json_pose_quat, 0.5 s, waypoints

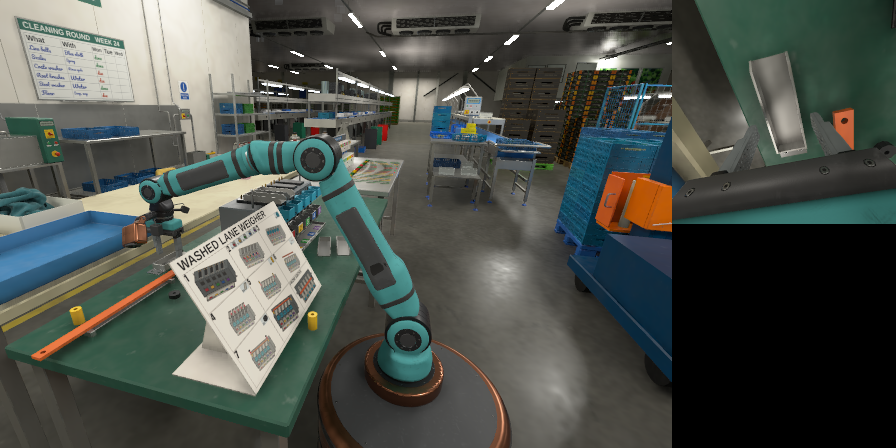R 411 752 44, 0 -1 -100, -50 -87 0, 72. Base. Camera -708 437 531, 91 -23 -34, -24 -97 2
{"arm": {"position": [0.411, 0.752, 0.044], "rotation": [0.003, 0.966, -0.259, 0.001], "gripper": 0.072}, "base": [0.000, 0.000, 0.000]}

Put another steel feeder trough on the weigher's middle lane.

{"arm": {"position": [0.411, 0.752, 0.016]}, "base": [-0.001, 0.000, 0.000]}
